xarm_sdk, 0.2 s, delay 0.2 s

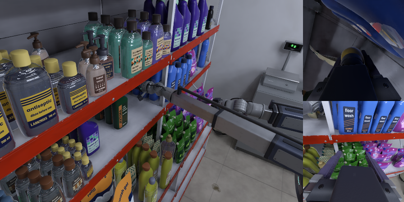R 675 -145 42, 88 -22 -42, -24 -97 0, 80. L 1114 -2 105, 99 1 -16, -13 -56 -82, 51. Camera 434 888 701, 40 -74 -54, -86 -51 6
right.set_servo_cartesian([674.8, -145.1, 42.1, -179.9, -64.9, -13.9])
right.set_gripper_position(850)
left.set_servo_cartesian([1114.4, -1.7, 105.0, -100.9, -33.8, -83.5])
left.set_gripper_position(544)

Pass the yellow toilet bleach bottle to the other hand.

right.set_servo_cartesian([674.3, -144.9, 42.4, -179.9, -64.9, -13.9])
left.set_servo_cartesian([1081.1, 11.4, 107.3, -99.7, -33.5, -79.8])
left.set_gripper_position(441)
